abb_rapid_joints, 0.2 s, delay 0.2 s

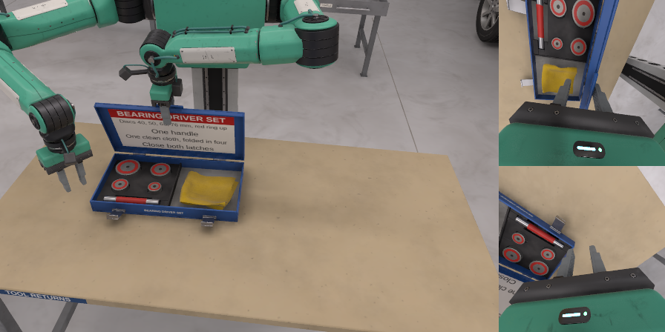R joints 79 59 -89 104 -98 83 5, 562 -334 156, 0 0 -100, 66 -75 0, 30. L joints 97 3 -97 106 104 -81 6, 378 -110 248, -16 2 -99, -98 9 16, 43. Torso joints 696. Base. Camera 1338 66 876, -76 4 -65, 3 100 3
T_ROB_R: MoveAbsJ [79.1,58.8,-89.4,104.2,-97.8,83.1,4.5], vmax, fine, tool0;
T_ROB_R: g_MoveTo 30.4;
T_ROB_L: MoveAbsJ [97.3,2.9,-96.7,106.1,104.2,-81.0,5.8], vmax, fine, tool0;
T_ROB_L: g_MoveTo 43.0;
Set_torso [695.7];
Set_base [0.0,0.0,0.0];

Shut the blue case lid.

T_ROB_L: MoveAbsJ [90.6,2.1,-97.7,90.2,108.2,-85.0,-9.3], vmax, fine, tool0;
T_ROB_L: g_MoveTo 58.0;
Set_base [0.0,0.2,0.0];
